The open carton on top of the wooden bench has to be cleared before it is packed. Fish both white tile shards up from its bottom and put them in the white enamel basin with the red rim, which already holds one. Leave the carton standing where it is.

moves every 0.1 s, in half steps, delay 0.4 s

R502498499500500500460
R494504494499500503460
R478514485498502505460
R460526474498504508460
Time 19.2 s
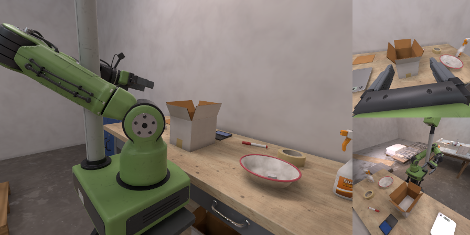C512 R470508445585526546551482416094e410486355

R445536464497506511471
R432546453497508515500
R423552445496508518500
R421554437496506518500
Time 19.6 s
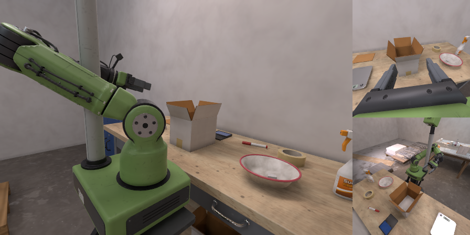C512 R464512442584530544550483415056e410486352

R420554430496506521500
R421554425497506523500
R425552423497506523500
R430548420497506523500
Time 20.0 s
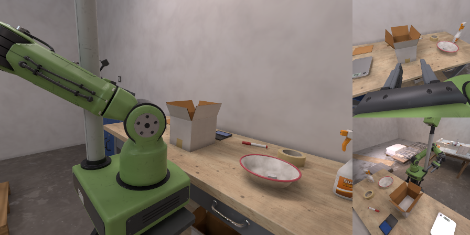C512 R450522432583539540549487414048e412486345

R433544414497504523500e536450503
R439538412498502524500e541444512
R448532412498502524500e540448514
R457524412498500524500e538456511
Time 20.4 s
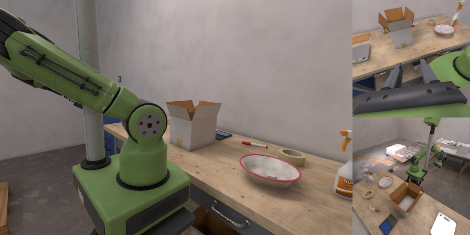C512 R434533416577552537547492412048e417481340

R466516411498500522500e538458511
R475510411500498521500e540462510
R486504414499498519500e540464510
R496498415499496519500e543464511
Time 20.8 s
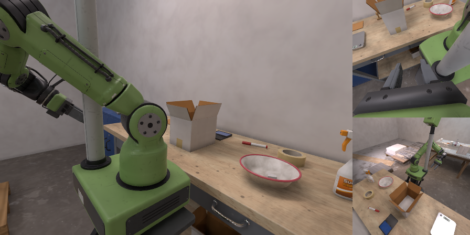C512 R421540395567565536548500412048e425471341

R503490420501496518500e543466511
R511484425501496518500e545466511
R516480431498496517500e551466513
R523474434497496520500e557462521
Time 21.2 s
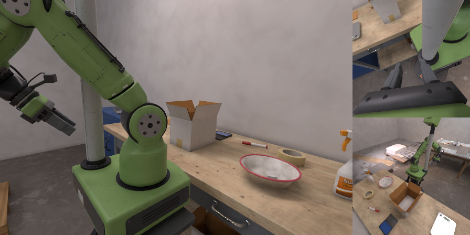C512 R418542380558573537549505413048e433463343

R530468439496496521500e565460530
R537460447493496525500e577460539
R544452452490496526500e593460544
R550446463488496527500e611464548
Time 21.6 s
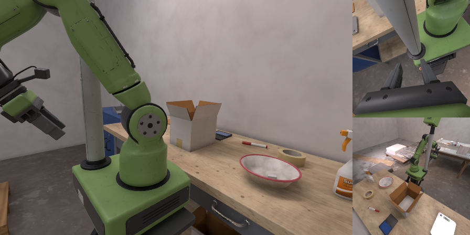C512 R421538365546580539551512415048e444456345

R553440472486498528500
R556438482484498529500
R559434490484496529500e657498522
R562428500489496529500e663514505
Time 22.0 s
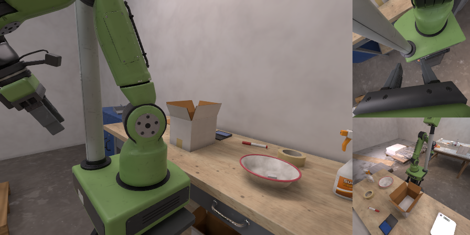C512 R430527354527590534551517416048e463448354

R566424507491498528500e657530497
R568426515491498525500
R569432530494498522500
R563446547496500518500
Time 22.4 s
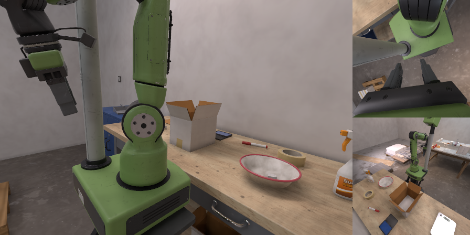C512 R440516353508596527549519415048e494447359

R554464559498500513500
R541480573499500507500
R532490585
R528500599e455502415
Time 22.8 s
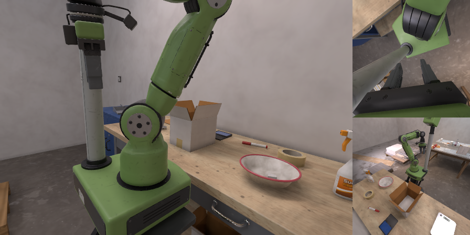C512 R454502359491597522547524415048e521457354

R528506608503502496500e437482448
R534514614501502493500
R541518614501502490500
R550522610499502487500
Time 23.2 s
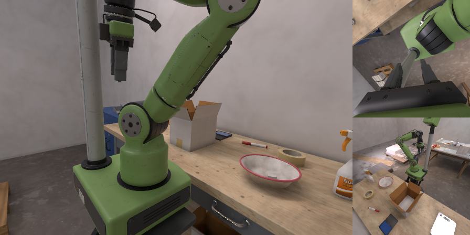C512 R462500376487597521546525415048e522463335

R557526606498502485500
R561530601498502485500e437462556
R563532600498502485500e444466568
R566534598499502482500e445470577
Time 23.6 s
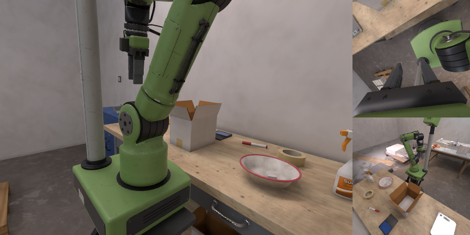C512 R470503398493598520546521414048e507456334

R568536597499502482500
R567538595499502482500
R569538594499502482500
R571538593502500483500
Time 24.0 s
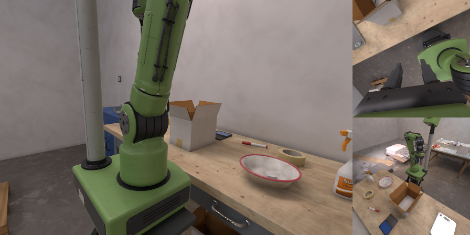C512 R484511421505598518548513413048e495448347

R571536591505500488500
R571528591512500493500
R570516592520498498500
R565510587523496501500
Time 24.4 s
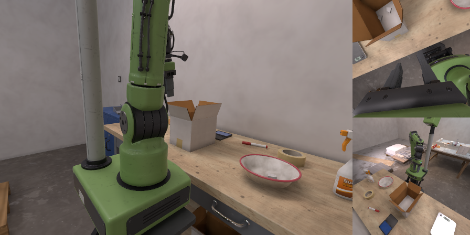C512 R495518438515598517548508413048e483446366

R560510583524494502500
R557524578521496500500
R554544575515498498500
R553564574510500494500
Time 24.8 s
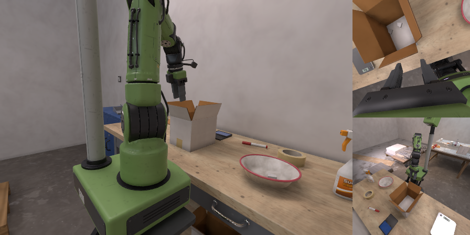C512 R508522457516595527549516414048e478448382

R552574572504502491500
R551578566500502488500
R550580561497502486500
R550582557494504485500
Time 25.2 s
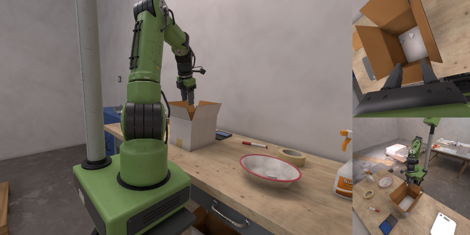C512 R519530473516592537551524417048e481454398

R550584552491504484500
R551586547490504483500
R552586540490504483500
R546584529491506484500
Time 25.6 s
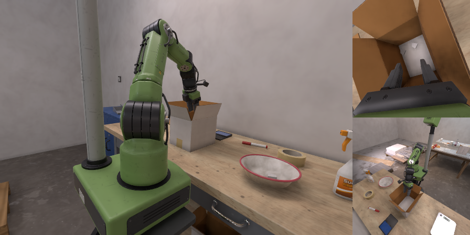C512 R529547486524591534551518416048e484466416

R540580519492504486500
R531572510493502488500
R522560506495502491500
R513542502
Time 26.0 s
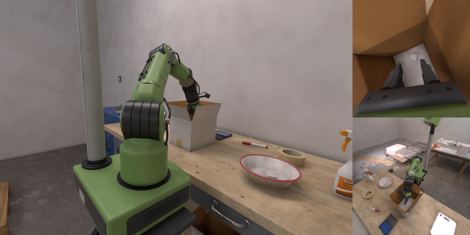C512 R539564495534590526549507413048e487483430

R506526499499500498500
R501514497
hold
hold
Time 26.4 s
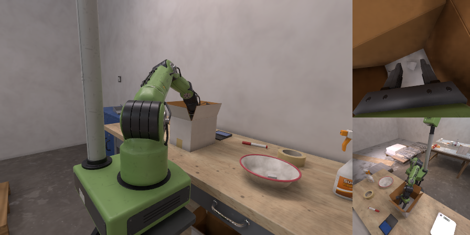C512 R544578497540589522547501412048e489494436

hold
hold
hold
hold
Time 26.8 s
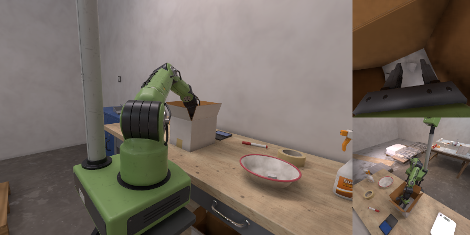C512 R544579497540589522547500412048e489496436

R500496496
R501494493
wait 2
R499498498
hold
R503504498499500498506
R510516501
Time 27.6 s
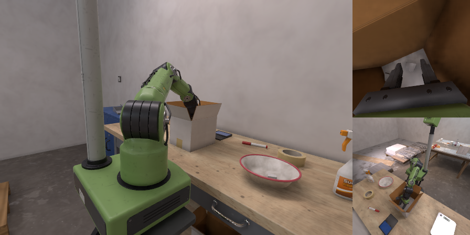C512 R544579497540589522547500412048e489495436

R513528502
R511532503502500499500
R504528500
R501518497
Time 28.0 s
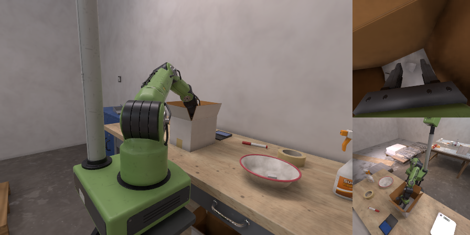C512 R544580497540589521548499412048e489497437

R499508498
hold
R501498497
R501498497500500500496
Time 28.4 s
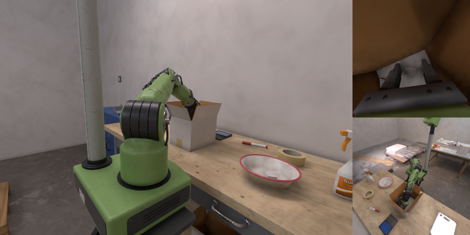C512 R546586498541589521548499412054e491502438

hold
hold
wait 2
R501498497500500500496
hold
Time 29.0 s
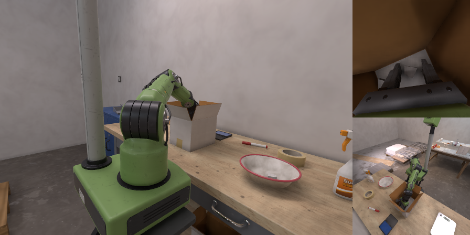C512 R546587498541589522548500412054e491502438

R501498497500500500496
hold
R501498497500500500496
hold
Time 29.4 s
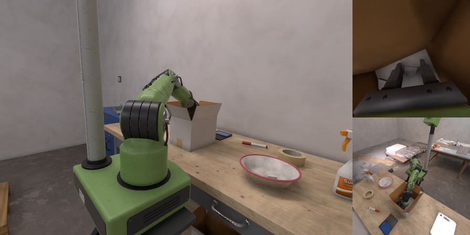C512 R546587498540589522548500412046e491502438

R500498496500500500496
hold
R498498497502500499496
R499498498
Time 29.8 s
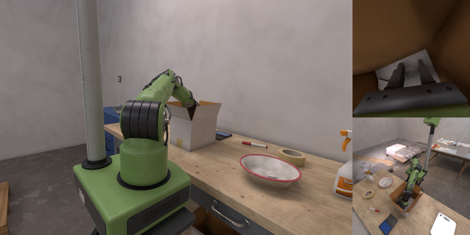C512 R546587498540589522548500412038e491502438

R499498498500500500500
hold
hold
R499480498
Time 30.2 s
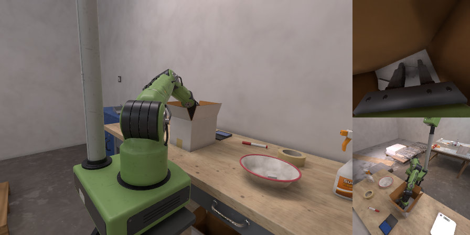C512 R546587498541589522548500412034e491502438

R496460497
R488436495504500503500
R478424494507498508500
R474410494509498511500
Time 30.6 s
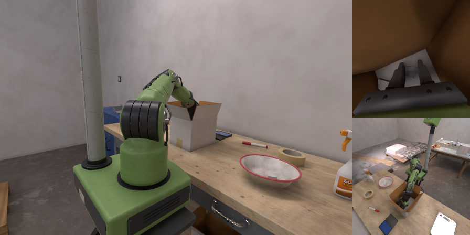C512 R546587498541589522548500412034e491501438

R474402490509500511500
R480398481509500511500
R487394477511500512500
R497392470511502512500
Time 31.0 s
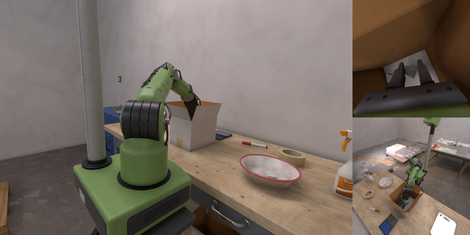C512 R543574498537589525548504413034e489490433

R501392465510502513500
R507392459509504511500
R510394456508504509500
R516400447507506508500
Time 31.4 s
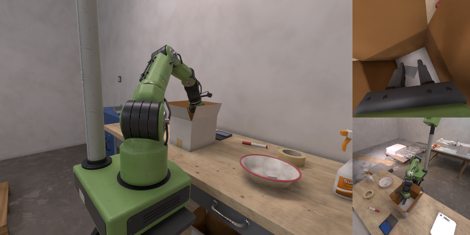C512 R539553494530590532548515413034e489475423

R524412436504508507500
R537440422501512506500
R545472413499512503500
R550502413498510501500
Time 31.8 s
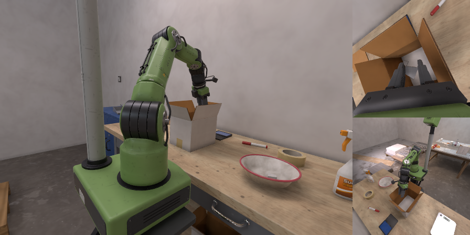C512 R540532486525590537544523413034e492463411

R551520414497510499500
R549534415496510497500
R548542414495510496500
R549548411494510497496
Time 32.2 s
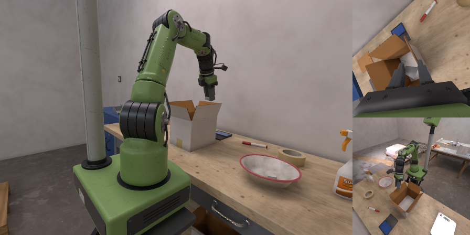C512 R548522471525590536537526411034e493457401

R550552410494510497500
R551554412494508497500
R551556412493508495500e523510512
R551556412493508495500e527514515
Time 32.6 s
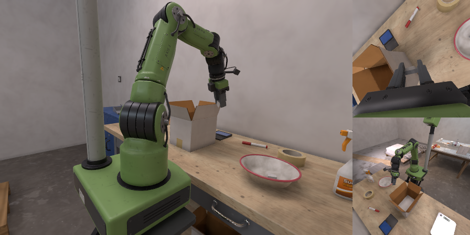C512 R558530454528590532531523408033e495455397

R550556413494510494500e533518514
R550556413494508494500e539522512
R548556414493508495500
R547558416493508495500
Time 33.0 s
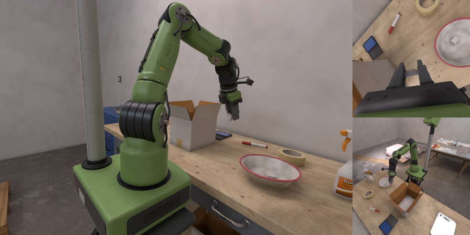C512 R569542436533591525526517405033e500457399

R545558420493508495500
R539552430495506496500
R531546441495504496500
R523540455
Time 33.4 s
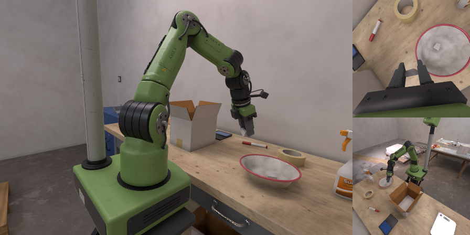C512 R580554419537591519521512403033e509462401

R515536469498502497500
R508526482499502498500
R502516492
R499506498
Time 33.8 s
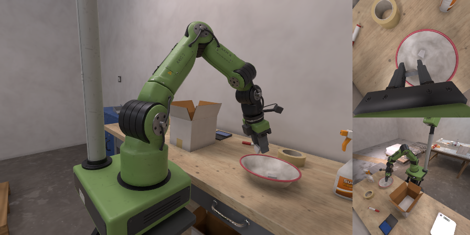C512 R587565405540590514517508402033e519469403

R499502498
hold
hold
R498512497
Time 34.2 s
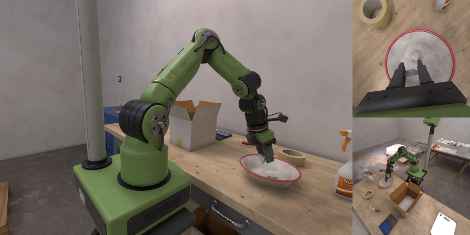C512 R589571403541590513516507402033e522472403

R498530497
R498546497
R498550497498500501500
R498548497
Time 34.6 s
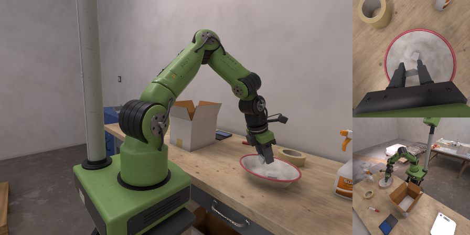C512 R589571402541590513516507402033e523472404

R498538497
R498526497
R498516497500500500514
R498514497500500500500
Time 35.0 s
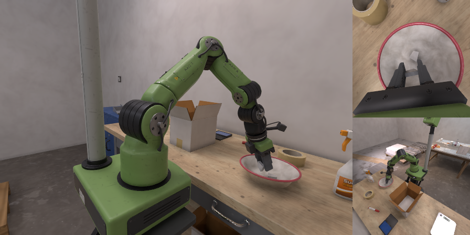C512 R589581402541590512516506402033e528479407

hold
hold
hold
hold
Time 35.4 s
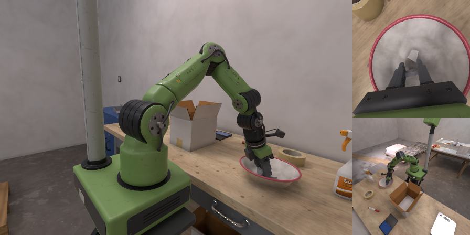C512 R589584402542590513517506402034e529481407

hold
hold
R500498500
hold
